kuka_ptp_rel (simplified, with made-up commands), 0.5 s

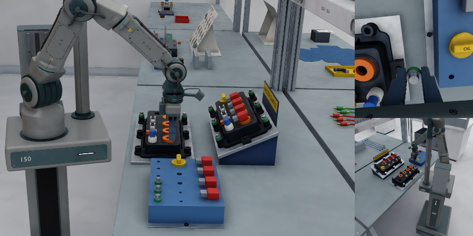R joints -32 29 39 113 -25 47 10, 265 408 125, 0 0 -100, 97 -26 0, 20. Torso joints 556. Base. Camera 1747 -28 780, -89 27 -36, 28 96 3

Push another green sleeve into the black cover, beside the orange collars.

PTP_REL {A1 -14.36, A2 2.65, A3 0.26, A4 -3.95, A5 -1.41, A6 2.05, A7 14.24}
GRIP(9.3)
